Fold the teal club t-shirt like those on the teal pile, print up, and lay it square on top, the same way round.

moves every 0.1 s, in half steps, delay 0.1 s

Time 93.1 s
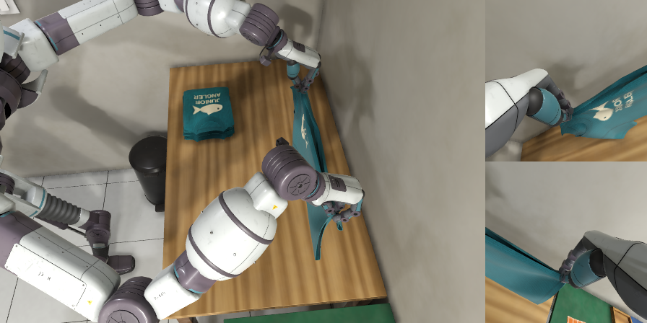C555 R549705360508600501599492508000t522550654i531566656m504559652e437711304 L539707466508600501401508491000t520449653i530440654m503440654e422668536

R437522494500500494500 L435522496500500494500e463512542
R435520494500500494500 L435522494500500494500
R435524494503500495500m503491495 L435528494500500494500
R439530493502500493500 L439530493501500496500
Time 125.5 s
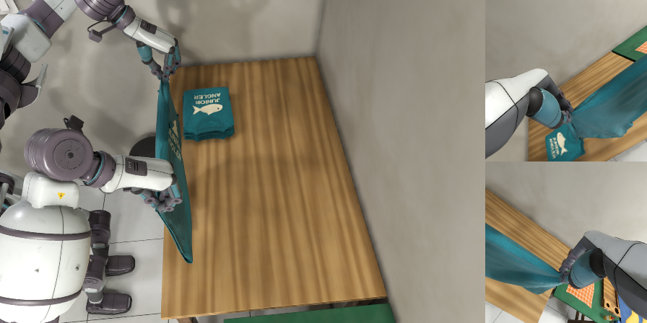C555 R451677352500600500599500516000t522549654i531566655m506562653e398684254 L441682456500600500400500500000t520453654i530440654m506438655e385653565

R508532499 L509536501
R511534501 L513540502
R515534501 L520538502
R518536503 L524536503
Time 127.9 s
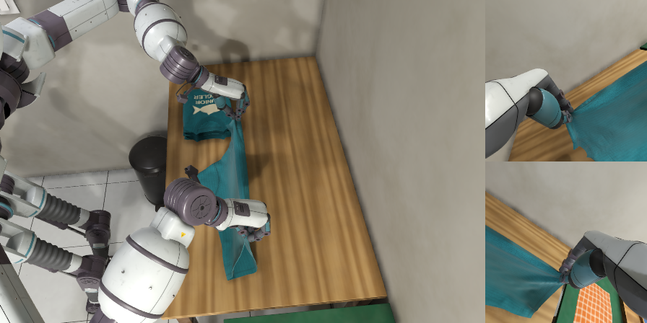C555 R499725356502600500599498512000t522549654i531566655m506562653e406707265 L491730460519598501402519495000t520453654i530440654m506438655e397679559

R549546503501502496500 L547544503500498487500e511528490
R549544503501502496500 L546542506500498487500
R547544503501504496500 L544542504500498487500
R547540503 L544538504500498487500
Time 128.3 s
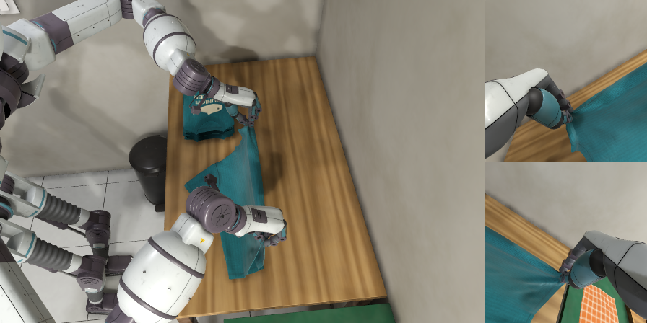C555 R511736357504600501599496510000t522549654i531566655m506562653e409713270 L502741461527596502404527494000t520453654i530440654m506438655e400687556

R546542504499502496500 L541540503501498489500
R546542504498502494500 L541538503503498489500e514524485
R542540505501502496500 L539536504502498487500e512524485
R541538503501502496500 L539534504500498487500e509522489
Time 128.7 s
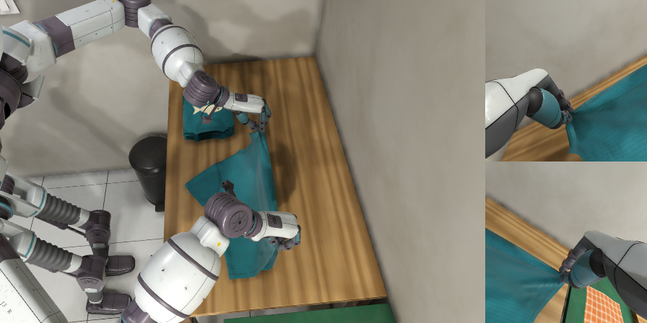C555 R519743358506600500599494509000t522549654i531566655m506562653e412717274 L510748461533594503406533493000t520453654i530440654m506438655e402691554

R539536502 L535534503501500489500e508526487
R539534502501500496500 L535532503501500489500e508526487
R537532503 L533530504501500489500
R535534503 L531530504501500491500
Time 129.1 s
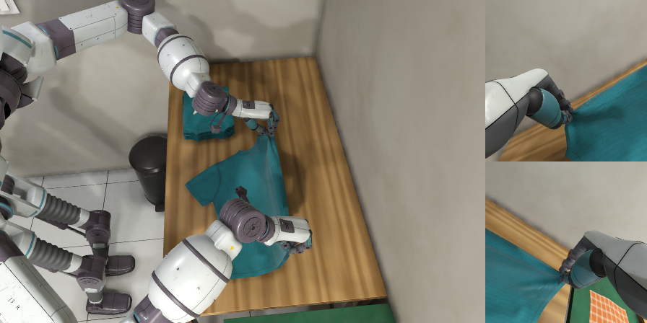C555 R528751358507600501599492508000t522549654i531566655m506562653e414720278 L518754462540591504409540492000t520453654i530440654m506438655e404696551

R532530502 L528526503499500492500
R530528503499500496500 L526526502499500492500
R528526501 L524524503499500492500
R526524502 L522520503502500493500
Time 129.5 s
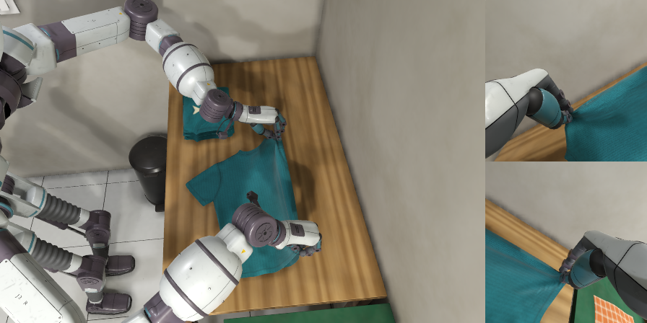C555 R535757359509600501599491508000t522549654i531566655m506562653e417723283 L524760463545589504411545492000t520453654i530440654m506438655e406701549

R524520503 L518518503502500493500
R520518502 L515514501
R510510499 L509510501e504504494
R502504499 Le503498497
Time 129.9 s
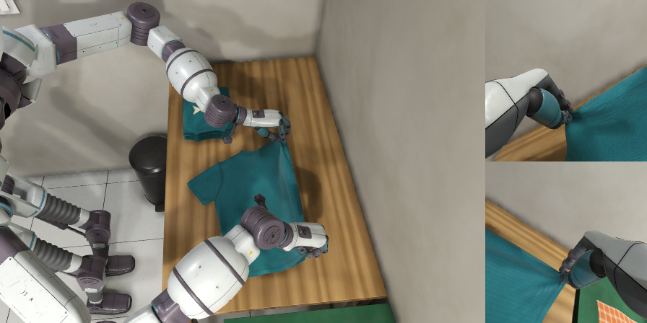C555 R540762359509600501599491508000t522549654i531566655m506562653e418725286 L528764463549587504413549493000t520453654i530440654m506438655e407704547

hold
hold
R500500500
hold
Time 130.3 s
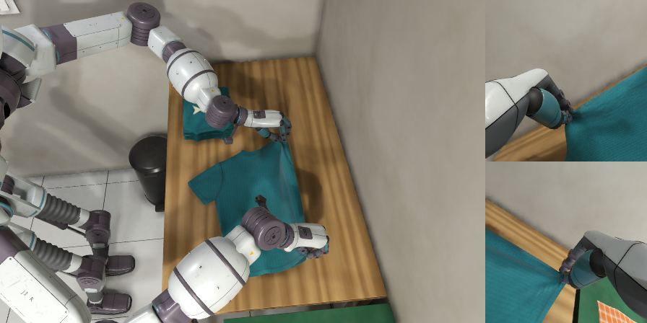C555 R540762359510600501599490508000t522549654i531566655m506562653e418725286 L529764463549587504413549493000t520453654i530440654m506438655e407704546

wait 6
L500500500
hold
hold
R500506500 L498508501
R500512500501500502500 L496516501
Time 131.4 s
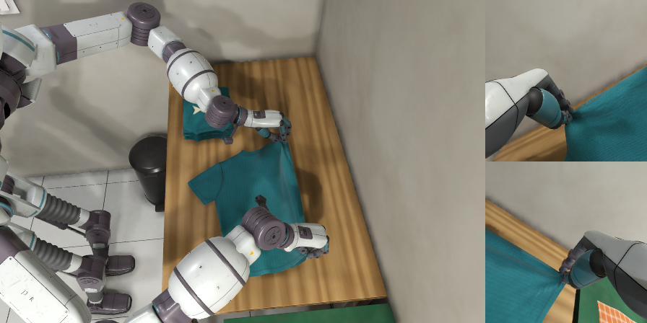C555 R540762359510600501599490508000t522549654i531566655m506562653e418725286 L529764463549587504413549493000t520453654i530440654m506438655e407704546

R500518500 L494522500
R500518500499500504500e503498501 L493524498
R497522499499500504500 L487526498
R495524497499500504500 L483528499e494512502
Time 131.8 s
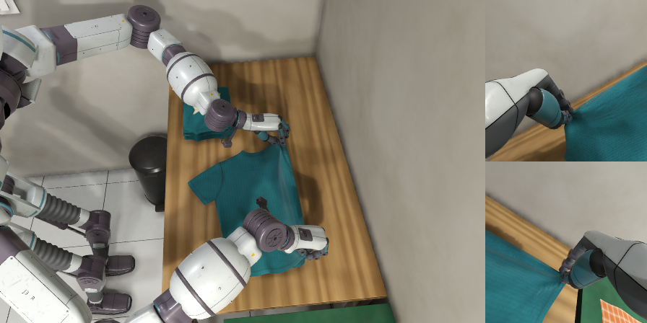C555 R540766359507600501599493508000t522549654i531566655m506562653e419725287 L527769463549587504413549493000t520453654i530440654m506438655e406706546

R491528499499500504500 L477528499e491512503
R489528499499500504500 L474528498e489512504
R487526498499500504500 L472526497e487514504
R485528499499500504500 L472530497e489516504
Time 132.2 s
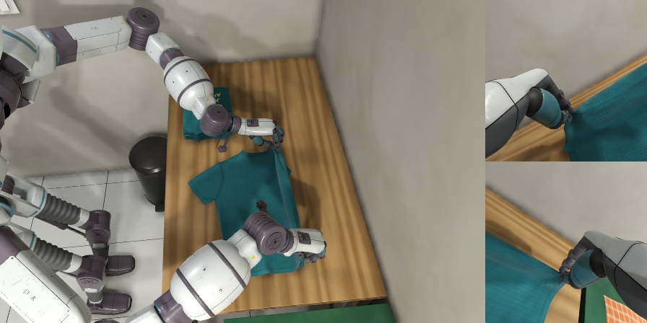C555 R538771359504600500600496508000t522549654i531566655m506562653e418726287 L522775463549587504413550493000t520453654i530440654m506438655e404709547

R485524499499500504500 L472528497e489514506
R487522498499500504500 L474524498e489512504
R489520497499500504500 L478524499e491512503
R489520499 L483522499e492512501
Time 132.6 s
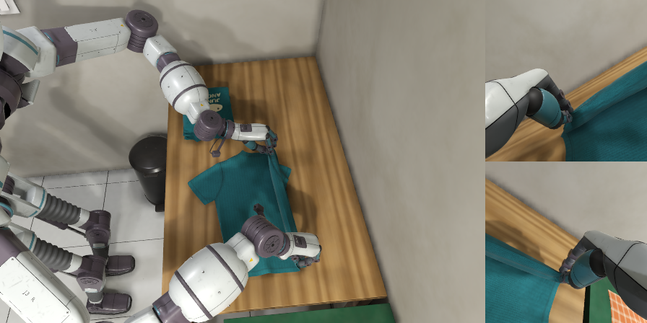C555 R535776359501600500600499508000t522549654i531566655m506562653e417728286 L517780462549587504413550493000t520453654i530440654m506438655e402712548

R489522499501500502500 L487522500500500500500e494512500
R494516500501500502500 L492516501e496508499
R497510499 L496512499e499504498
hold
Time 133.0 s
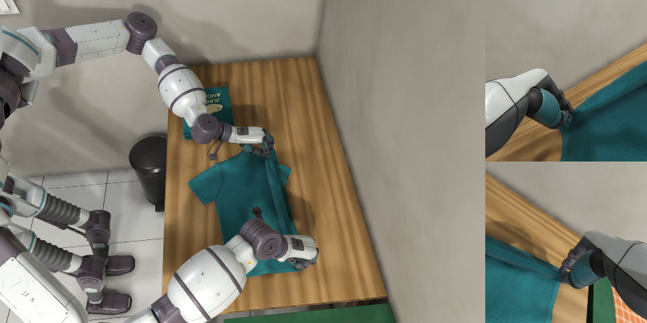C555 R533780359499600500600501508000t522549654i531566655m506562653e416729286 L514784462549587504414550492000t520453654i530440654m506438655e401715548

hold
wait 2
R504502501 L507502502
R511506501499500503500 L515506501
R515508501 L522508503
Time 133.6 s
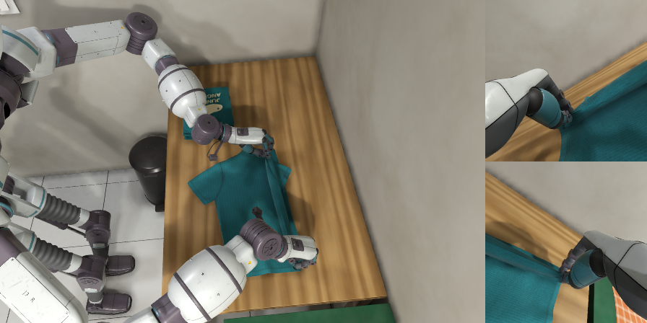C555 R534780359499600500600501508000t522549654i531566655m506562653e416729287 L515784462549587504414550493000t520453654i530440654m506438655e401715547

R517510501499500504500 L526508502
R519510500 L528508503
R522510501499500504500 L528508503e515500487
R522510503499500504500 L531508504e517496488
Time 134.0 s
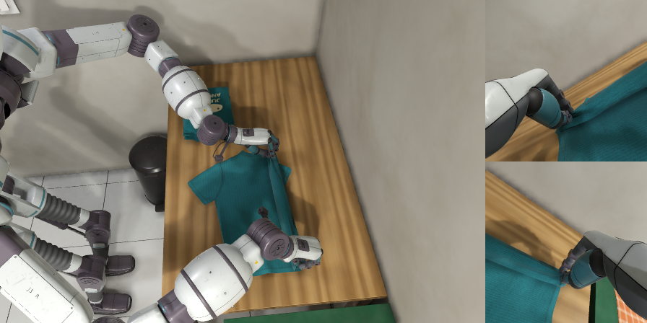C555 R538782359497600500600503508000t522549654i531566655m506562653e419729291 L521786462549587504413549493000t520453654i530440654m506438655e404716544

R526510502500500506500 L535506503501500502500
R528510501500500506500 L535506503499500504500
R530506503500500506500 L535502503499500504500
R528508501497500505500 L531504504499500504500
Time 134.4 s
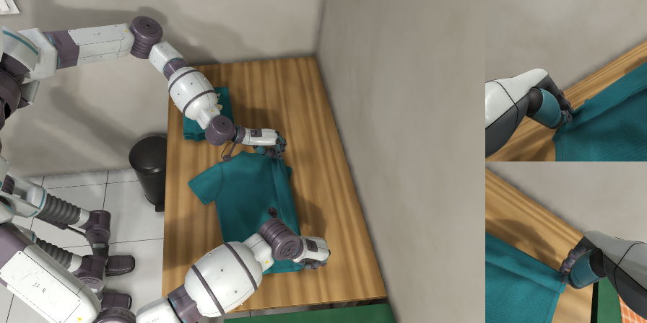C555 R542784360492600500599508508000t522549654i531566655m506562653e423729295 L527788463548588504413548493000t520453654i530440654m506438655e406715542

R528508501499500504500 L530504503499500504500
R528508501499502504500 L528502503500500506500
R526506502500500506500 L527502504500500506500e518486485
R526504502497500505500 L527502504500500506500e519484487
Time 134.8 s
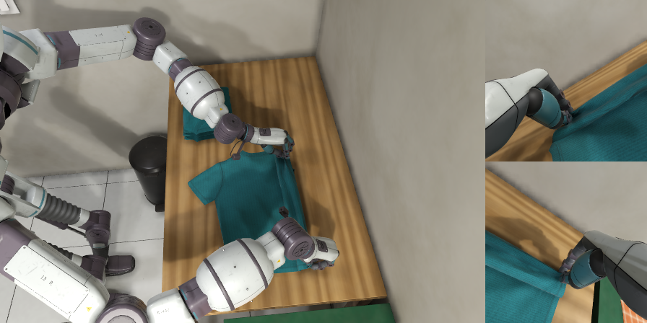C555 R548786360488599499599512508000t522549654i531566655m506562653e428728302 L533789463545589504411545492000t520453654i530440654m506438655e410714539

R524504503499500504500 L524500503498500507500e517486488
R520508502499500504500 L520504502498500507500e515492489
R520500502499500504500 L518498503500500506500
R517500501 L513498502
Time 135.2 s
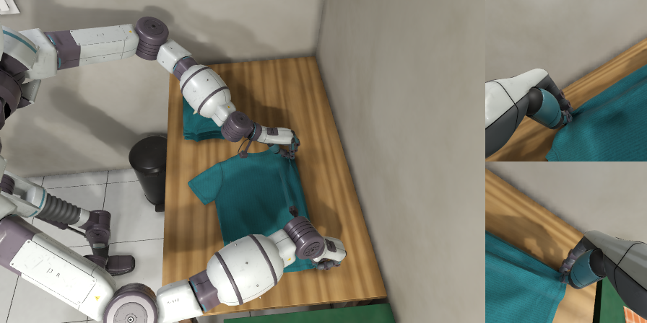C555 R553787360484599499598516508000t522549654i531566655m506562653e432726308 L538789464540592503409540492000t519453654i530440654m506438655e413712536

R513502500499500503500 L511500501499500504500
hold
R504500499
hold
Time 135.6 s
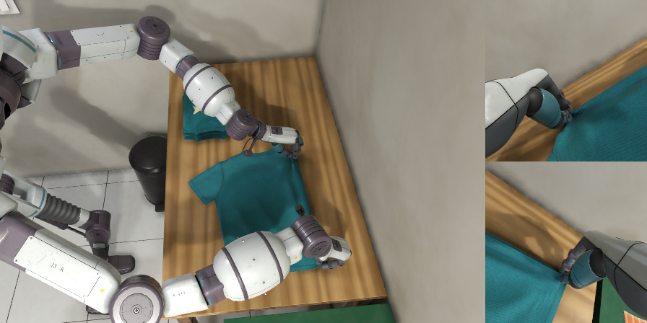C555 R555787361482598499598518508000t522549654i531566655m506562653e435725312 L540789464537593503408537492000t519453653i530440654m506438655e415710535

R500500500
hold
hold
R497498499 L496498501
R493494498501500497500 L489492499501500497500
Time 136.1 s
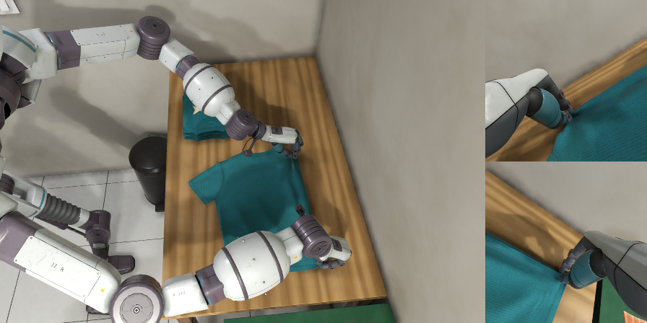C555 R555787361482598499598518508000t522549654i531566655m506562653e435725312 L540789464537593503408537492000t519453653i530440654m506438655e415710535

R489490497501500496500 L483488499
R484488497500500494500 L476488497501500497500
R481488500500500494500 L470486497501500496500
R480490498501500491500e480502465 L463488497e482498521
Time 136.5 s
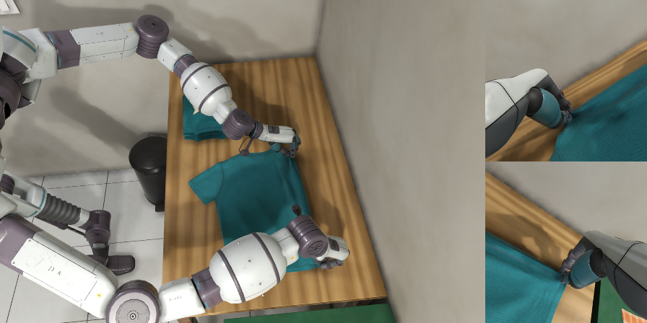C555 R553785360485599499599515508000t522549654i531566655m506562653e433726308 L537787464539592503408539492000t519453654i530440654m506438655e413710537

R478490499501500491500 L459488497e482494521
R476488497501500491500 L456488494e482494521
R473492496501500491500 L450492496e480498523
R473494496501500491500 L448494494e478500522
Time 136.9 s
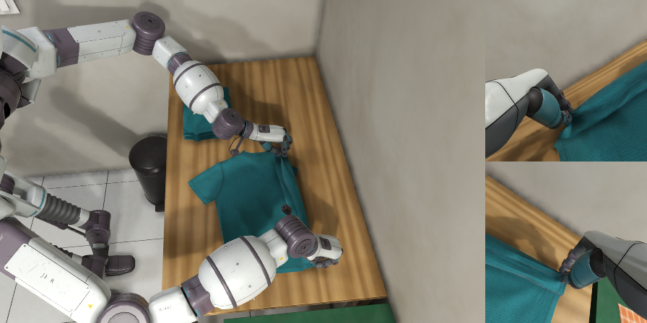C555 R549783360491600499599509508000t522549654i531566655m506562653e428727301 L529785463540591504409541492000t519453654i530440654m506438655e409710542

R474492498501500491500 L449496494e479498520
R473492496501500489500 L454498494e482498516
R472500497501500491500 L456504494499500504500e485500513
R475502496501500491500 L463504496e489498512
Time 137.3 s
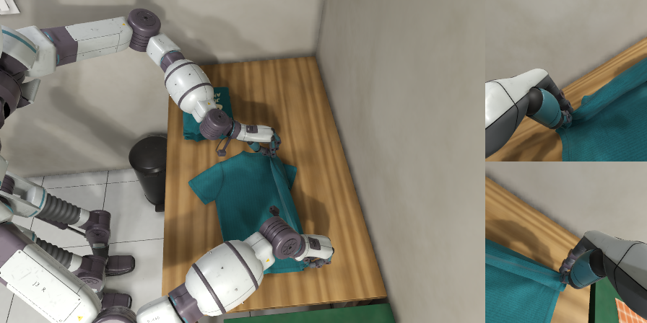C555 R544782360499600500600501508000t522549654i531566655m506562653e422729294 L518784462541591503409541492000t519453654i530440654m506438655e405710546

R478498499502500493500 L469500496500500506500
R476502497500500494500 L473506496501500508500
R480500498500500494500 L480502496500500506500
R482500497 L483504499500500506500
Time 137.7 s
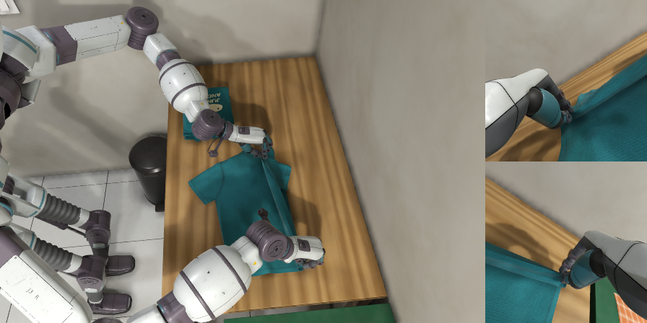C555 R539782359504600501600496508000t522549654i531566655m506562653e417730288 L511784461537593503407537492000t519453653i530440654m506438655e403709548

R489500499499500498500 L487502500
R496500499
hold
hold
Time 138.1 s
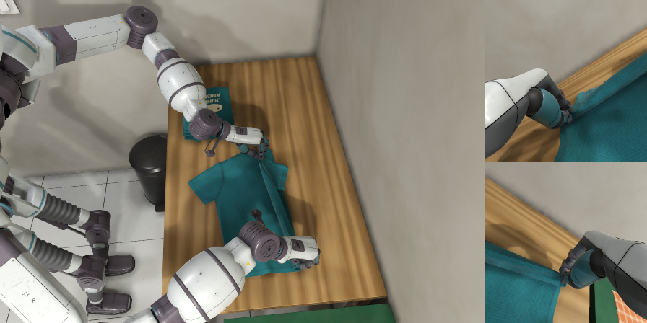C555 R536782359507600500599493508000t522549654i531566655m506562653e415731287 L508785460534594503407535492000t519453653i530440654m506438655e402709549

hold
L500500500
L500502500499500503500t506464483i498522489m500512493
L502506499498500507500t504481492i499506496m500500497
L503506501499500509500t503504498i500486501m500485500
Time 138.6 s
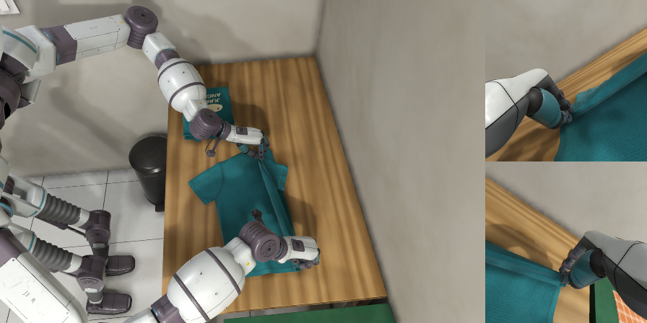C555 R536782359506600500599494508000t522549654i531566655m506562653e415731287 L508785460533594503406533492000t519453653i530439654m504438655e403709549

L503506501500500513500t503514500i500480501m501482500
L503504501499500515500t503517501i499479500m501482500
L504498499499500515500i500487500m501491500
L504494499498500513500t500504501i500496500m500497500
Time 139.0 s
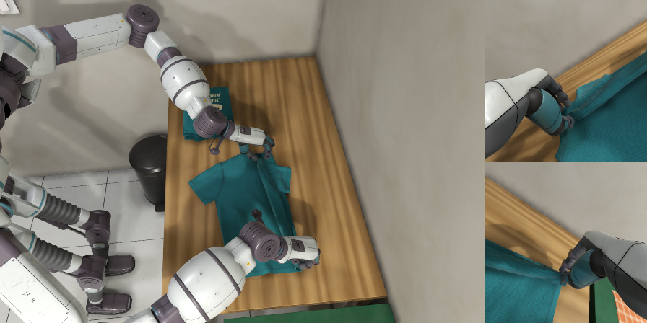C555 R536782359506600500599494508000t522549654i531566655m506562653e415731287 L509786461524597502403525491027t522465653i530418655m506418654e404707548

L504490499499500511500i500501500m500501500
L504486499499502509500t500499500e512476498
L504482499499502509500
L508476499500504506500
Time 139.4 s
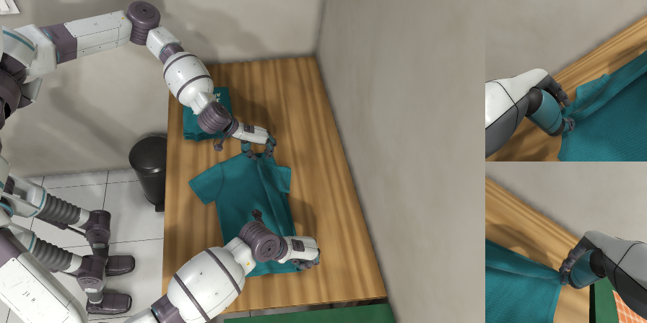C555 R536782359506600500599494508000t522549654i531566655m506562653e415731287 L509784460517599501402517492029t522467653i530417655m506418654e407702547

L510474499500506506500
L515476495501508508500
L521480493499510509500
L526486489498512507500
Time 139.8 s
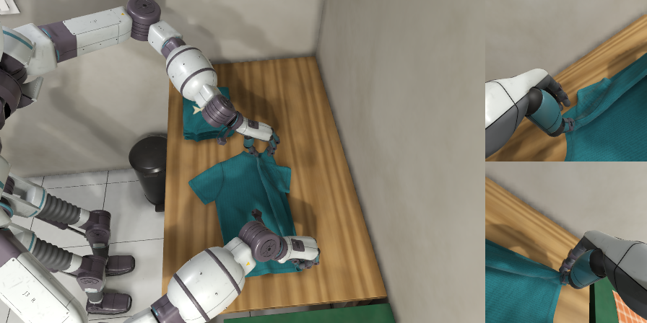C555 R536782359506600500599494508000t522549654i531566655m506562653e415731286 L511779460512599501401512497029t522467653i530417655m506418654e408699547

L534490489500512506500
L539492483500514506500e530480475
L542494480500514506500
L542496482499512504500
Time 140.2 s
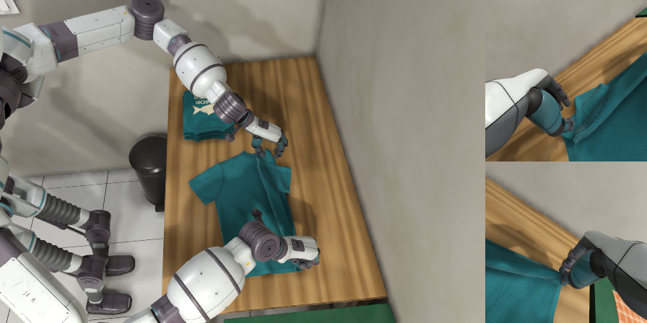C555 R536782359506600500599494508000t522549654i531566655m506562653e415731286 L518778457507600499400507506029t522467653i530417655m506418654e413696543

L540504482501512504500
L537508485501510504500
L533512485501508504500
L527516487499506503500
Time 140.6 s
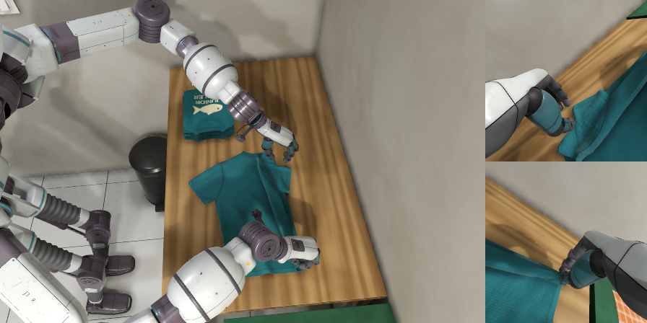C555 R536782359506600500599494508000t522549654i531566655m506562653e415731286 L526779453503600500401503514029t522467653i530417655m506418654e419694537

L523518488501506502500
L516514492
L509506495500502500500
R500500500502500499500
